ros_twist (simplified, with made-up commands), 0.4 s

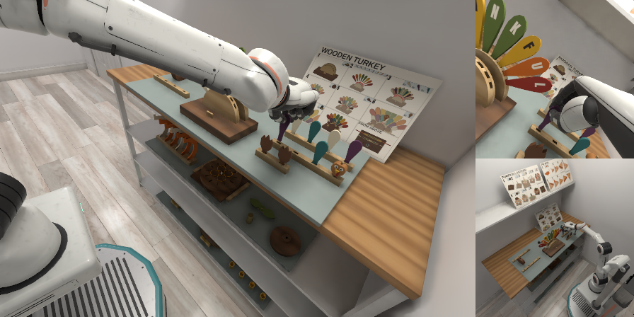R 738 -132 982, 40 10 -91, 89 21 41, 0, tips 25 74 170, 30 94 178, 6 94 178, -14 57 94, -31 56 85. Base. Camera 254 -458 1297, 54 54 -65, 77 -62 12

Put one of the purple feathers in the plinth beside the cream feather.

twist: {linear: {x: -0.020, y: 0.024, z: 0.189}, angular: {x: -0.04, y: -0.01, z: 0.00}}
gripper: {position: 0.000}
thumb: {thumb_x: 0.000, thumb_y: 0.000, thumb_z: 0.000}
index: {index_x: 0.000, index_y: 0.000, index_z: 0.000}
middle: {middle_x: 0.000, middle_y: 0.000, middle_z: 0.000}
ring: {ring_x: 0.000, ring_y: 0.000, ring_z: 0.000}
little: {little_x: 0.000, little_y: 0.000, little_z: 0.000}
cmd_vel: {linear: {x: 0.000, y: 0.000}, angular: {z: 0.000}}
